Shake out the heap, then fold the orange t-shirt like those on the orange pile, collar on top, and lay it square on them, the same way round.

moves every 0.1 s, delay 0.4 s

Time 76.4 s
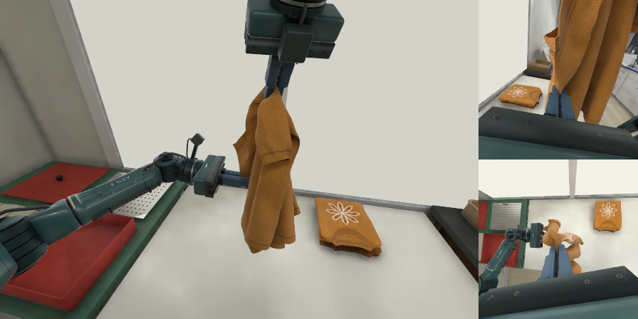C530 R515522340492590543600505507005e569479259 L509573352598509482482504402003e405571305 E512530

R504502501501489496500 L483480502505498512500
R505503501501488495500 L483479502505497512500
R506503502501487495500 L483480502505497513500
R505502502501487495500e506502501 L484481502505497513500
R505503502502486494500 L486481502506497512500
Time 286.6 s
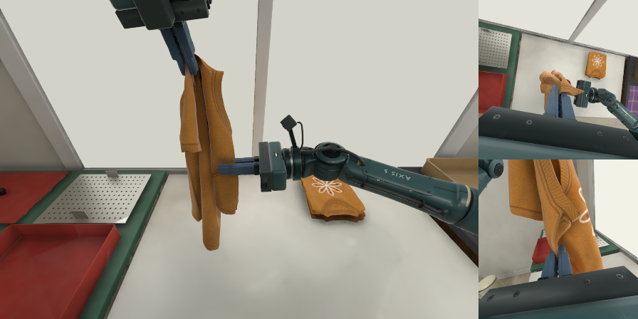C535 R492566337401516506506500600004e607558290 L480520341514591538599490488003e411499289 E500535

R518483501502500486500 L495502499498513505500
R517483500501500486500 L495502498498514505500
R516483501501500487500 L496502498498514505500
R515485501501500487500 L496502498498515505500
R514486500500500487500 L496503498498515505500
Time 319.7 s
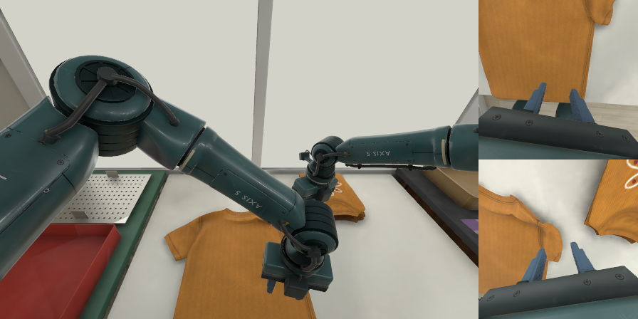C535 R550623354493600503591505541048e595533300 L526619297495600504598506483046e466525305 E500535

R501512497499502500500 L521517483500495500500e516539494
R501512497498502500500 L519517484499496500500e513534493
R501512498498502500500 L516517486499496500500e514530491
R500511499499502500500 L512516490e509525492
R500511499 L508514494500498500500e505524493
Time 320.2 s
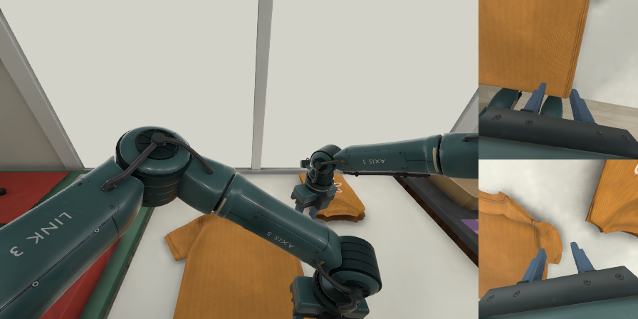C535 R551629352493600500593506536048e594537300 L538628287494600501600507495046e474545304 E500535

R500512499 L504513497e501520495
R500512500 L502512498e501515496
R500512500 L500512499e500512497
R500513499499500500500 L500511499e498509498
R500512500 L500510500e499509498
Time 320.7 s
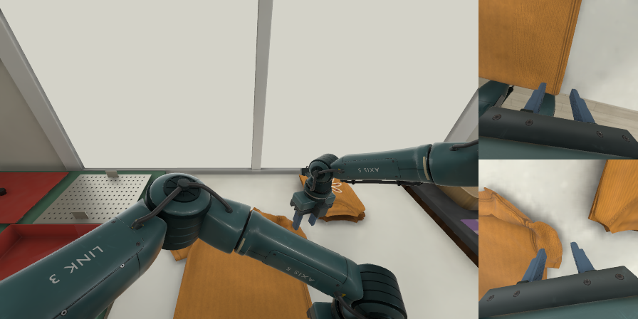C535 R551635352493600498594507534048e592541301 L544637282493600500600507500046e478559300 E500535

R500511500 L500509500e500510497
R500510500 L500509500e499510497
R500509500 L500507500e499509497
L500504500e499506498
R500502500 L500503500500500500503
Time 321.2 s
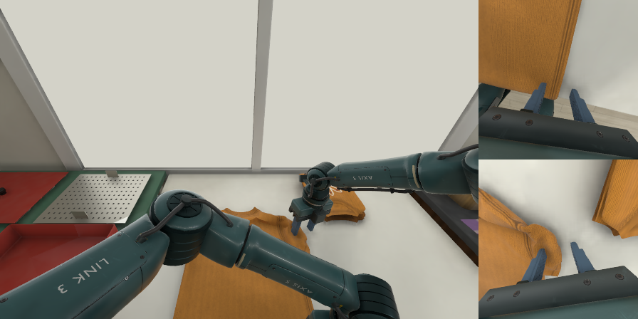C535 R551642351493600497594507533048e591545302 L544642281493600500600507500046e478565298 E500535

L500503500500500500503
hold
hold
hold
hold
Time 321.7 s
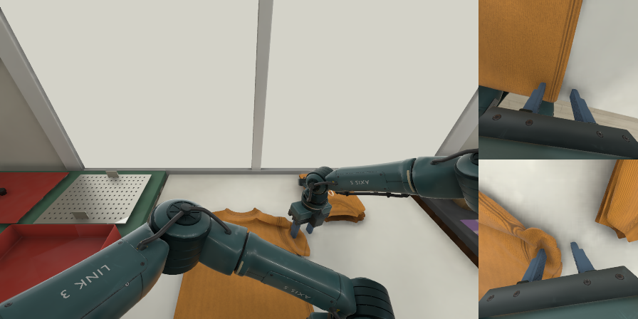C535 R551644352494600498594507534048e590546303 L544644282493600500600507500048e478567298 E500535

R499502500500500501494 L500503500500500501494
R498502499500500501488 L499503500500500501488e500507498
R497502499 L496502500500500502500
R497502499499500501494 L494502500500500502493
R497502498 L494502500
R498502499500500500493 L495502501500501502493
R498502499500500500500 L495502501500501503500
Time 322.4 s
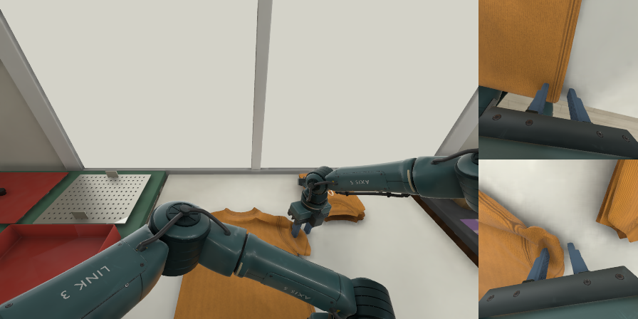C535 R550644351493600498594508533036e590546303 L544644281494600500600506500037e477569297 E500535

R499502499500500501494 L495502500500500503493
R498502498 L495502500
R498502498499500500494 L495502501500500502494
R498502498499500500500 L495502501
R498503499500500501495 L496502501500500502496
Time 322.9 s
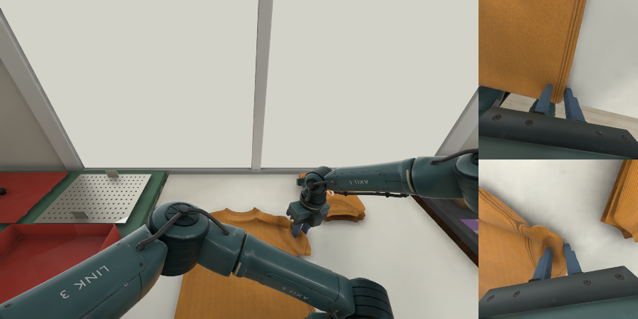C535 R549644351491600497594510534018e590547303 L542644281491600501600509499018e477568298 E500535

R498503499 L495502501
R499503499
R498503499499500501500 L497502501500500501500
R498503499499500501495 L497502500500500502500
hold
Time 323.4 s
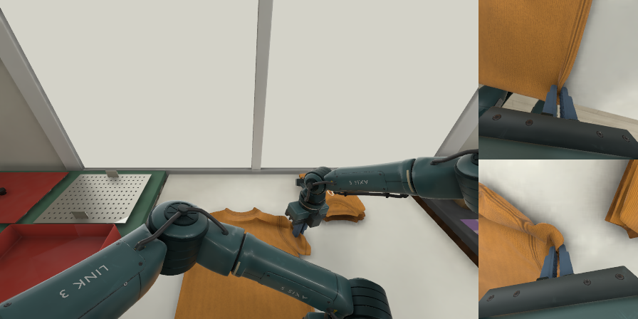C535 R547644351489599497594511534007e590547303 L541644282489599500599511499008e476568298 E500535

hold
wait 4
R500499499500501499500 L498501500500500499500
R500496498500502498500 L498499500500500498500
R499493499500503497500 L498497501500500497500
R498490500500503497500e499496501 L499495501500500496495
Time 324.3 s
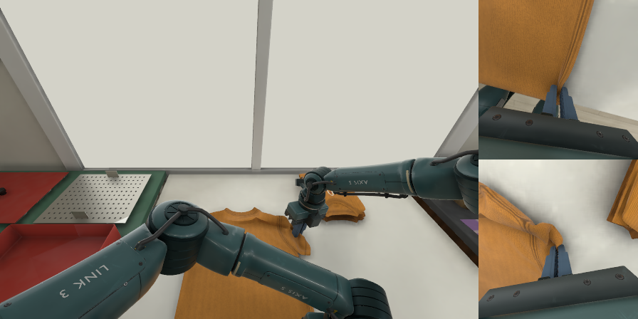C535 R547644351489599496593512534003e590547303 L540644282488599501599512499008e476568298 E500535

R497489500500504497500e500495500 L498494500499500496500
R497489500501504497500e499494501 L498494499499500496500
R495488500501504496500e497493502 L497494500500500495500
R493487500500504496500 L495494500500500495500
R491487500500504496500 L494493500500500495500
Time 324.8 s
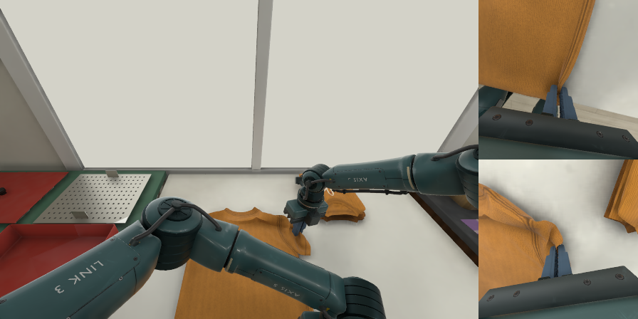C535 R546640350493600497595508529003e590544303 L539642282494600500600506499003e472567300 E500535

R489487500501504496500 L493493500500500495500
R488488500501505495500 L492494500500500494500
R486488499501505495500 L491494500500500494500
R484489500501505495500 L489493500500500494500
R483490500501506495500 L489494500500500494500
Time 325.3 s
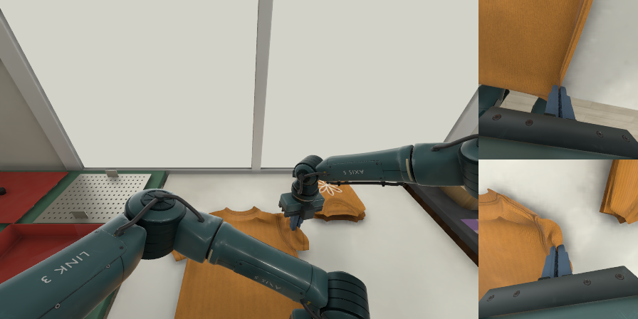C535 R543633350500600498598501522003e587539304 L537638281503600500600497499003e465566303 E500535

R482491500502506495500 L488495500500500493500
R480492499502505495500 L487495500500500493500
R479494500502505495500 L486496500499500494500
R478495500502506495500 L486498500499500494500
R478498500502506495500 L486499500500500493500
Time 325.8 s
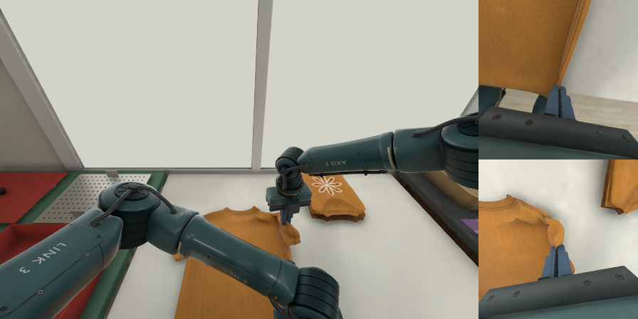C535 R534627350509600500599491512003e577535307 L531635282514599500599486499003e453565306 E500535

R479500500502506495500 L485499500500500493500
R479502499502505496500 L486500500500500493500
R481503499502505496500 L487501500500500494500
R488502500 L492501499500500496500
R496501500501501499500
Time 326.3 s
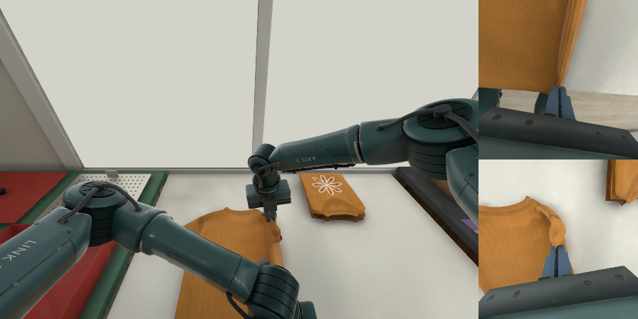C535 R522624350519598503598481501003e563534309 L524633282527596500596473499003e438566307 E500535

hold
hold
hold
hold
hold
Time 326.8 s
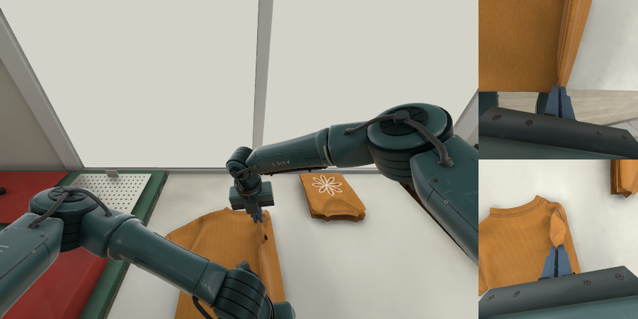C535 R516625350524597504597477495003e557535310 L519633281534594500594466499003e431567305 E500535

hold
R493503500501502498500 L495502501500500497500
R485506500502505496500 L491503501500500494500
R482508500502505495500 L489504500500500493500e478501494
R485509500502505495500 L490504500500500494500e479501494
R488510500503505496500e483516498 L492504500500500494500
R489511500503504496500 L493505499500500494500
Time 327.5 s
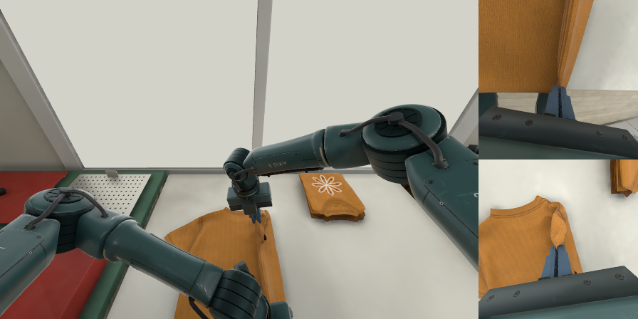C535 R513626350526596505596474491003e552537310 L517634282538592500592462499003e426568304 E500535

R491511501503504496500e485519497 L494505500500500495500
R492511500503504497500e488519497 L495505500500500495500
R494511500502504497500e488518496 L496506500500500495500
R495511500502504497500e489516495 L497506500500500496500
R497510500502503497500e489514496 L498505500500500496500
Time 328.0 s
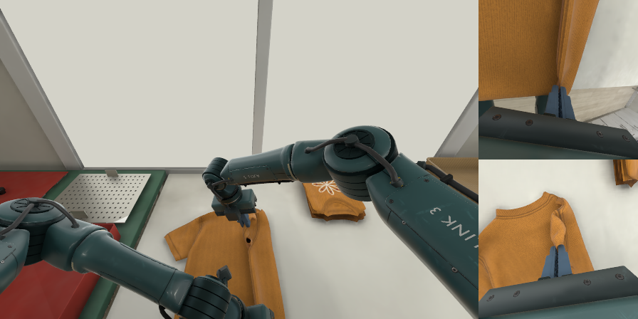C535 R506632350535594507593467481003e542546308 L513636282548588500588452499003e416570300 E500535

R498509500502502497500e490513496 L499505500500500496500
R499509500502503498500e494511496 L499504500500500496500
R499508500502503498500e494510496 L499504501500500497500
R500504501
hold
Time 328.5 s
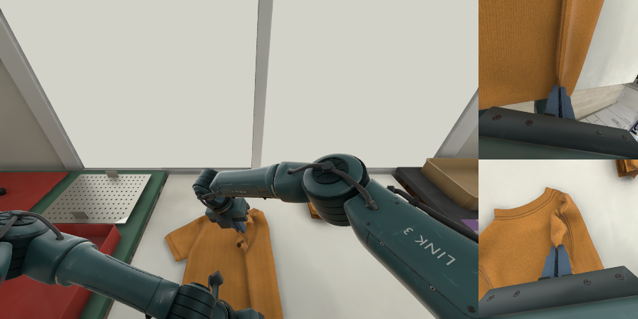C535 R504638350541591508589462475003e536555306 L511640281555584500583445499003e410573296 E500535

hold
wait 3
R500500500500500500510 L500499500500500500510
R500499500500500500514 L500499500500500500514
L499499500
R499499500500500500521 L498498500500500500508
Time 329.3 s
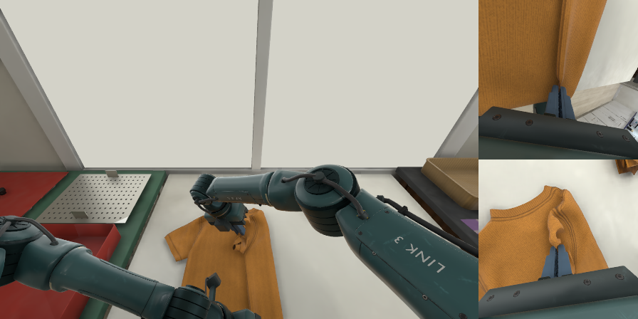C535 R504640350542590508588461472003e534557305 L511641282557582500582443499003e409574295 E500535

R499498500 L498498500
R498497500500500500523 L498497500
R496497500 L496496500
R494496499500500500511 L494494500
R491494499 L492492500500500501500
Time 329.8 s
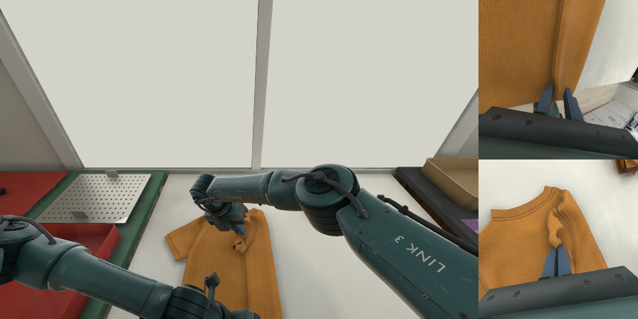C535 R503639350542590508588461472008e534557305 L511640282557582500582443499022e408573295 E500535

R490491499 L491491500500500502504
R491490499 L489489500500500502500
R493489499500500500504 L487488500500500502505
R496488499500500501500 L484487501500500503500e490480501
R498487498500499503500 L482485502500500505503e491479501
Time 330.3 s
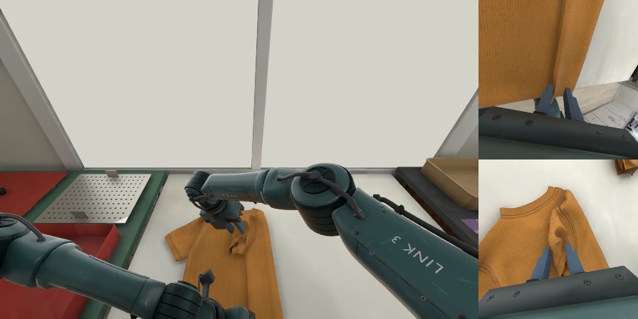C535 R500636350542590508588461472028e531556304 L507636282556583500583444499023e405570295 E500535

R500485498500498504500 L479483504501501507500e490476501
R500483498500498506504 L477481506501501508503e490472501
R500482497501498507500 L474480508501501510500
R500482497501497508500 L472480509501501511503
R500482496500496509500 L472482510502501510500
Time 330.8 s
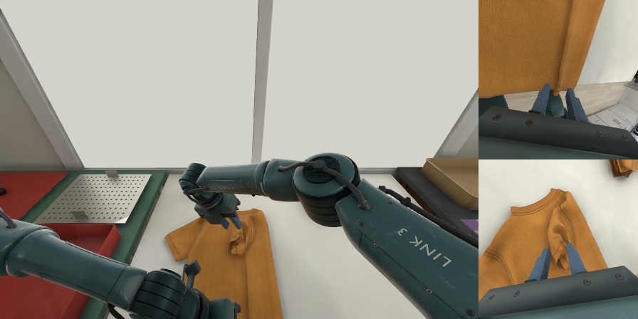C535 R497629349539592509590465473032e534550306 L498628283549587500587451498031e399560295 E500535

R500482496500496509504 L473484511502502510503
R500483496501497508500 L475488512501502509500e491478494
R500486496501497507500 L476491513501501508500
R501488496501497506500 L477495515502501506500
R502489494501497505503 L479498518502502505504
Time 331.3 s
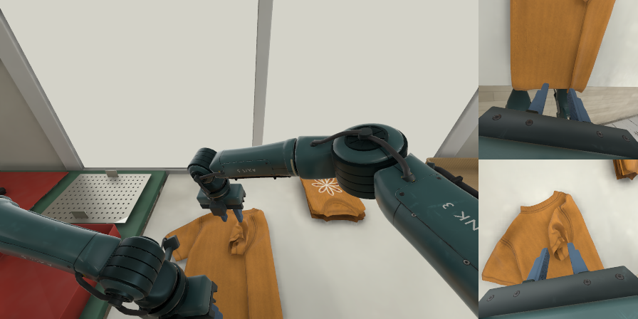C535 R497619347524596512595479478040e548541309 L483618288533594502594467495040e393545293 E500535

R504489493501496505500 L480499522502501505500
R507490492501496505500 L481499526502501505500
R509491492501496504500 L481499529502502505500e497491496
R509491491501496504500 L481499531502502504504
R510492490500496504500 L482499533502501504500
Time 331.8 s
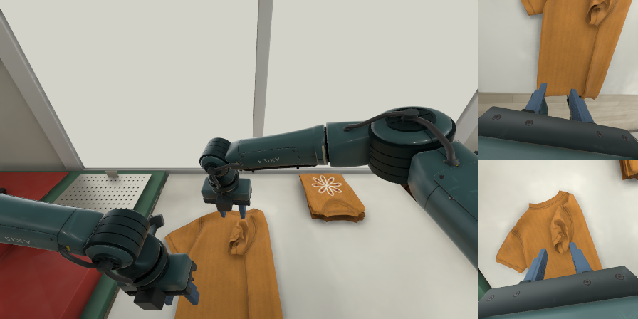C535 R498613345511598516598491484043e559535310 L471615297522597505597479492044e388539287 E500535

R510492490501496504503 L483499534502501504500
R511492491501496504500 L483499534502502504500
R511492491501496504504 L484500533501502504503
R510493491501496503500 L485500531501501503500
R510494491501496503500 L486500529502501503500
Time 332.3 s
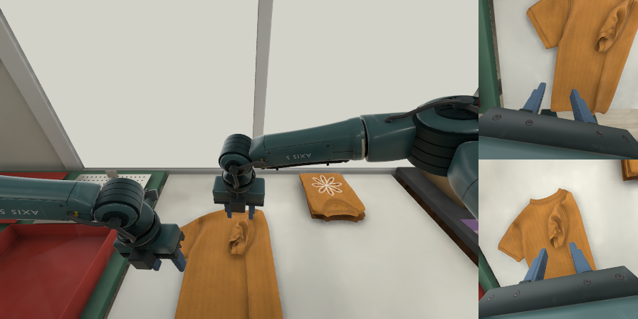C535 R503608339502598518600499492043e571532308 L461615315514599508598487488048e386536286 E500535

R508495493501497503500 L487499525502501503500e503496503
R507495494501498502500 L490499520e505495504
L494500512501500501500e501498501
R501499499
hold
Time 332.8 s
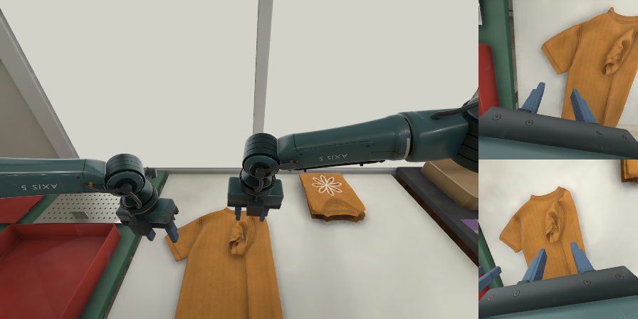C535 R509604335494598521600506499047e582530305 L452615331508599510599493485051e388536288 E500535

hold
hold
L500500500
R497501497 L500501501
R493503491499500500500 L499502503
R489505486498500499500 L498504505499501500500
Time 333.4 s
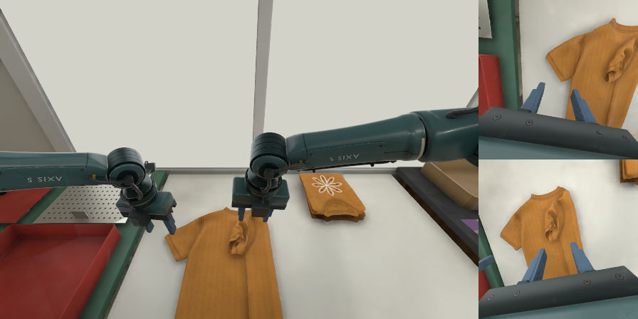C535 R510603334494598521600507500047e583529304 L451614334507599510599494485051e388535288 E500535

R486506484498500499500 L497505506
R484506482498500499500 L497505506499500500500
R483506481498500498500 L497505506499500500500
R482506479497500498500 L497505508498501500500
R482506479497500499500 L497506508
